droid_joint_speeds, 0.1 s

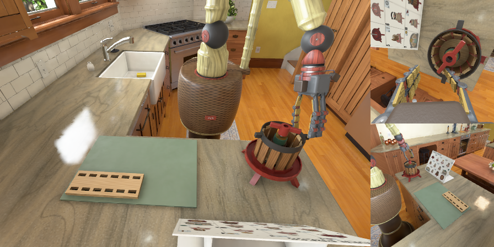R joints -35 -2 40 104 -27 20 136, 523 278 249, 36 7 -93, -91 -21 -37, 71. Torso joints 413. Base. Camera 1028 -127 653, -79 -1 -62, -2 100 1

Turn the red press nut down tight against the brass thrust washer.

[0.36, 0.22, -0.22, -0.01, 0.50, -0.09, -1.07, 0.47, 0.000, 0.000, 0.000, 0.00]
